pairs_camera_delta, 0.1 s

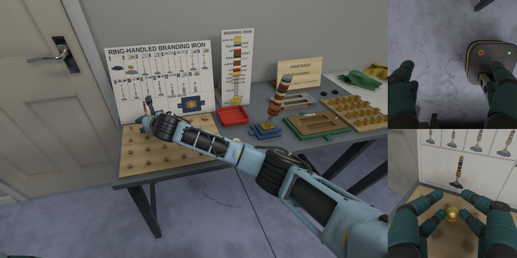R -172 -33 682, -45 -13 88, 85 -38 37, 26, tips 19 -21 131, 19 21 131, -19 19 133, -19 -18 133. L -402 336 389, 0 71 71, 98 -15 15, 112, tips 19 66 131, 19 -66 131, -19 -66 131, -19 66 131. Base. Head -12 45. Camera 1302, 0 -71 -71

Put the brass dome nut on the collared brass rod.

R: position x=+0 y=-1 z=-2 grip=-1 thumb thumb_x=+0 thumb_y=+0 thumb_z=+0 index index_x=+0 index_y=+0 index_z=+0 middle middle_x=+0 middle_y=-13 middle_z=-4 ring ring_x=+0 ring_y=+13 ring_z=-4 | L: position x=+0 y=+0 z=+0 rotation rx=+0.0 ry=-0.1 rz=+0.0 | base forward=+0 left=+0 turn_left=+0.0
